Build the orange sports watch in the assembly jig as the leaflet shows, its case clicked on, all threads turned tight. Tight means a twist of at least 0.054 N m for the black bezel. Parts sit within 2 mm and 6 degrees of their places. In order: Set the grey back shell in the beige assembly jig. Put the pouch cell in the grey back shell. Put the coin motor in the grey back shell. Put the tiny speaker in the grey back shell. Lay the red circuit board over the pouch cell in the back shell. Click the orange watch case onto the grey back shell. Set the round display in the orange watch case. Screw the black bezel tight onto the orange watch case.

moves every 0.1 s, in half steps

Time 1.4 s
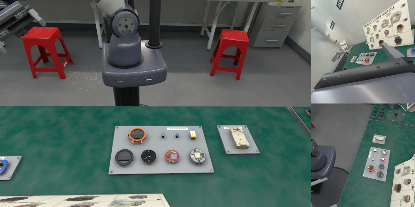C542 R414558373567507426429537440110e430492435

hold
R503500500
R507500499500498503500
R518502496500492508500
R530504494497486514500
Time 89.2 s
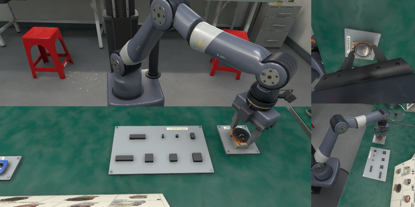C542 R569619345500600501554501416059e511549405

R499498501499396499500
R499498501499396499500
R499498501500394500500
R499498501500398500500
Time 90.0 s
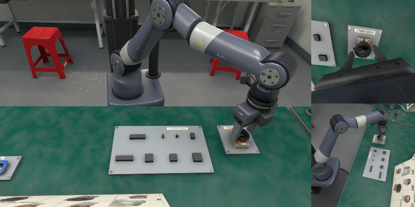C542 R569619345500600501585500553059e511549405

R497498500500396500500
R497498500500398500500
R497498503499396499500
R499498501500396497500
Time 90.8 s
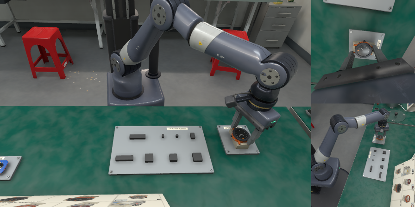C542 R569619345500600501449499586059e511549405

R499498501500396500500
R497498503500396500500
R496498501500398497500
R497498500500398497500
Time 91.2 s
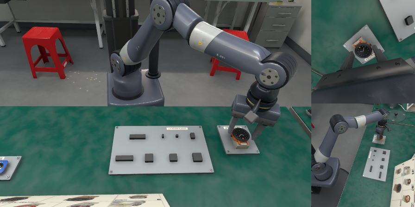C542 R569619345501600501403500526059e511549405

R499498501500398500500
R499498501500400500500
R499498501500418500500
R497498500499442499500
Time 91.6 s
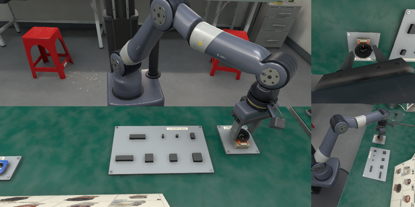C542 R569619345500600501408500460059e511549405

R499498501499468499500
hold
hold
R499498501500500500496
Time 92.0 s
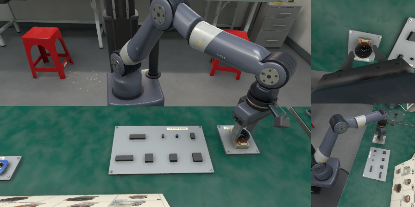C542 R569619345500600500412500452058e511549406

hold
R497498500500500500496
hold
R497498500500500500496
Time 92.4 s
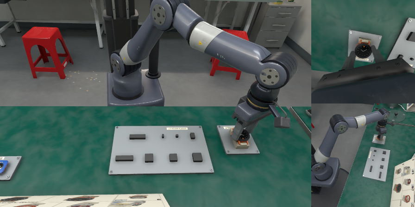C542 R569619345500600500412500452050e511549405

hold
R499498501500500500496
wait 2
R499500501500516500500
R499500501500536500500
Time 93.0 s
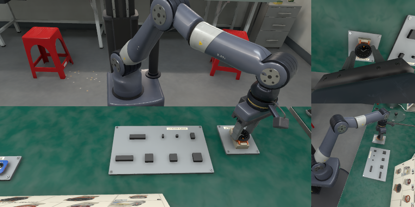C542 R569619345500600500408500460050e511549405

R499500501500564500500
R499500501500590500500
R499500501500602500500
R499500501500604500500
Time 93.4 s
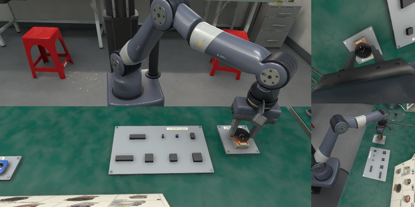C542 R569619345500600501403500524050e511549405

R499500501500604500500
R499500501500604500500
R499500501500602500500
R499500501500602500500
